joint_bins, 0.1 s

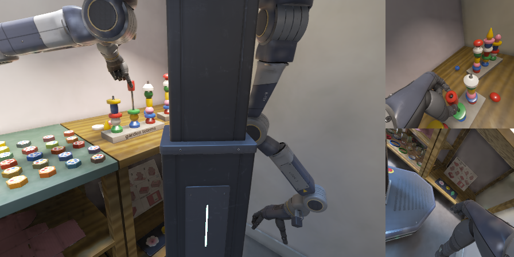R joints -7 7 125 45 3 -77 -168, 104 -289 547, 0 0 -100, 65 76 0, 96, tips 15 -12 123, 21 106 124, 4 106 125, -13 107 122, -28 104 102. L joints 87 78 -86 124 63 -63 64, 440 263 1068, 11 -36 -93, -95 -30 0, 16, tips 14 -24 124, 15 -65 125, 6 -45 62, -10 -43 56, -22 -42 51. Torso joints 641. Base. Camera -475 50 1172, 94 -7 -32, -7 -100 1

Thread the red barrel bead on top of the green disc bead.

128 128 128 128 128 128 128 255 128 128 128 128 128 128 128 128 128 128 128 128 128 128 128 131 118 116 126 114 134 126 2 128 128 128 128 128 128 128 128 128 128 128 128 128 128 128 128 128 128 128
